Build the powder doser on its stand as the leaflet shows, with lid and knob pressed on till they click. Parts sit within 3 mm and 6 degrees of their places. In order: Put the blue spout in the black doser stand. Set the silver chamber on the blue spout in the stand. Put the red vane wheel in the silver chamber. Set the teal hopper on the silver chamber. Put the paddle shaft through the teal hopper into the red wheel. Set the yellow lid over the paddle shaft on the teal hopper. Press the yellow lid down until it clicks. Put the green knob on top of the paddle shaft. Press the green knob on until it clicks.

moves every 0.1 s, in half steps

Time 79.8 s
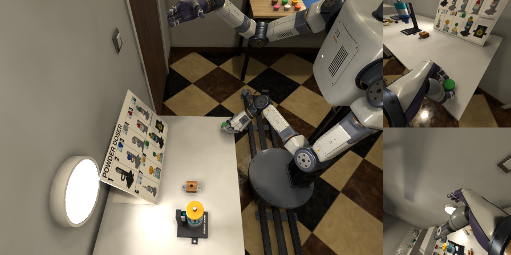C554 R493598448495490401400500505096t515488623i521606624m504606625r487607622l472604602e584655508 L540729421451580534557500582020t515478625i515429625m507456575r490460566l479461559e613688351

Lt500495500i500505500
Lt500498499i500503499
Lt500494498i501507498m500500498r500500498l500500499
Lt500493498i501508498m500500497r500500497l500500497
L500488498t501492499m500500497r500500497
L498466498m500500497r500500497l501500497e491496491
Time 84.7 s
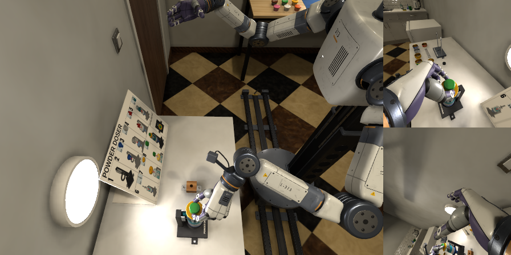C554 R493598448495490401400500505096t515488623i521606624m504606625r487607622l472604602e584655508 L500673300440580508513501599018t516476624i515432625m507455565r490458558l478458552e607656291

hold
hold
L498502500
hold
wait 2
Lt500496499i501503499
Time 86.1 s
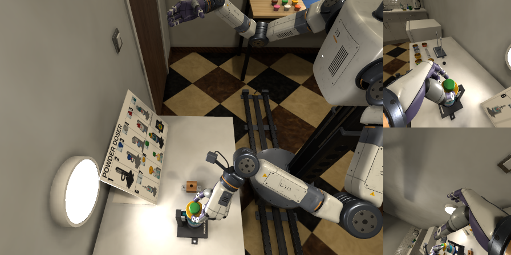C554 R493598448495490401400500505096t515488623i521606624m504606625r487607622l472604602e584655508 L500674300441580508513500599025t515481624i515426625m507456566r490459559l478458553e607656291

L500490500i500499500m499501507r501502504l500501503
L500476500r500500502l500501502
L500470500501500494500m500500502r500500502l500500502
L498476500499500486500m500500501r500500502
L496486500498500482500r500500502l500500502
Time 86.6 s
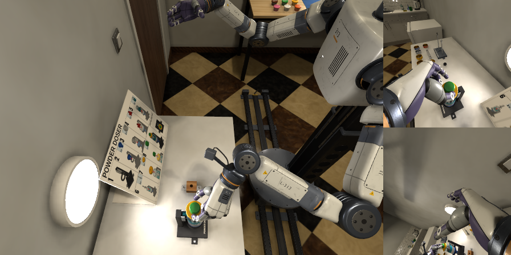C554 R493598448495490401400500505096t515488623i521606624m504606625r487607622l472604602e584655508 L500669300444583507513500599025t515481624i515425625m506457573r490461564l478460557e604654291

L496494500498500480500m500500501r500500502
L498496500498500480500l500500502
L498494500498500484500r500499501l501501502
L498496500497500490500
hold
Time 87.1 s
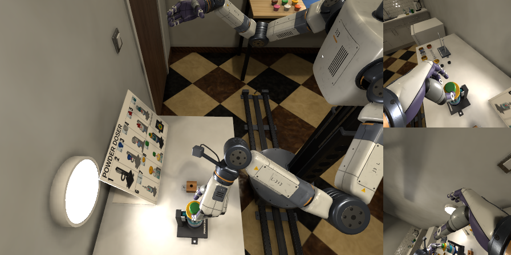C554 R493598448495490401400500505096t515488623i521606624m504606625r487607622l472604602e584655508 L500668300457590506513500599025t515481624i515425625m506457574r490460566l479461560e597652293

L500500500500500498500
hold
hold
Lt500489500i500511500
hold
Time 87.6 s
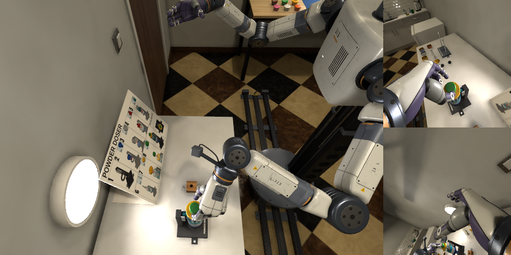C554 R493598448495490401400500505096t515488623i521606624m504606625r487607622l472604602e584655508 L500668300458591506513500599021t515478624i515428625m506457574r490460566l479461560e597652293

Lt500489500i501512500
Lt500490500i501508500
Lt500495500
Li500504500
Lt500498499i500504499
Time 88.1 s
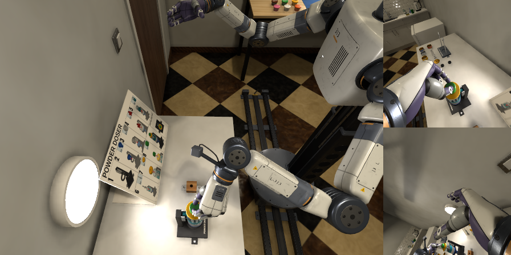C554 R493598448495490401400500505096t515488623i521606624m504606625r487607622l472604602e584655508 L500668300458591506513500599001t515465624i516441626m506457574r490460566l479461560e597652293

Lt502484495i503517494m500500498r500500498l500499498
Lt500495499i501506498m500500499r499500500l500500499
Lt501486495i502514494m500500498r500500498l500500498
Lt499504501i499496501m500500501r500500501l500500501
Lt500501501i500498501m500500499r500500499l500500499
